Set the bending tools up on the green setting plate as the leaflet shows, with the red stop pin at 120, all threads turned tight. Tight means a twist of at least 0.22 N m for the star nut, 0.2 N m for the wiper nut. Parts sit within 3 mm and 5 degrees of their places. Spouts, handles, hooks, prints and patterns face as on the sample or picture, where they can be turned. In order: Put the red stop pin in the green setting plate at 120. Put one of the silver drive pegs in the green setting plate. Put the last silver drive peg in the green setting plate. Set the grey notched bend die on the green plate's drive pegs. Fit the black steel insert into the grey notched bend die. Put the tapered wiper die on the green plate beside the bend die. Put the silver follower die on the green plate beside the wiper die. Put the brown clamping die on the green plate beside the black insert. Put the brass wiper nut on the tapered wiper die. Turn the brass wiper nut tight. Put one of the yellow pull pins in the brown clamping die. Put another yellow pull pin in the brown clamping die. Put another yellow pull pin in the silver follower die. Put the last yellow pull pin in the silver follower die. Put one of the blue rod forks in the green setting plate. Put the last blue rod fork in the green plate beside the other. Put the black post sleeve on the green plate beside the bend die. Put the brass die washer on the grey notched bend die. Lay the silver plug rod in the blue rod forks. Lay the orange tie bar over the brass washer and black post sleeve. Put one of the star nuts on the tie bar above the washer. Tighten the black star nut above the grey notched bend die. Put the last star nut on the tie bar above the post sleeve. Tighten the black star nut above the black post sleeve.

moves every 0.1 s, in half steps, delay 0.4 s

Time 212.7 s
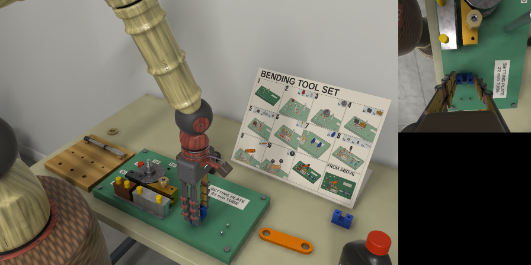C534 R497671417501600500555500584045e452509398

hold
hold
R496496498500500500500
hold
hold
hold
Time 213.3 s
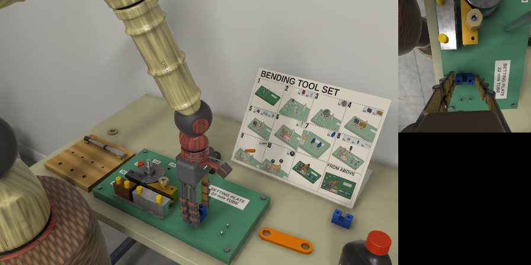C534 R497671417501600500555499584055e453510398

R498490499
R498482499500500500503
R503468499500502500500
R512458499500506500500
R536458500500520500500
R565468499500532500500
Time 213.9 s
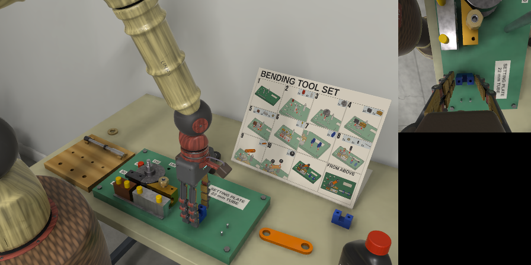C534 R497671417501600500555500584055e452509398

R592482499500544500500
R607492500502552501500
R613496498502556501500
R614496499500556500500
R612498500498556499500
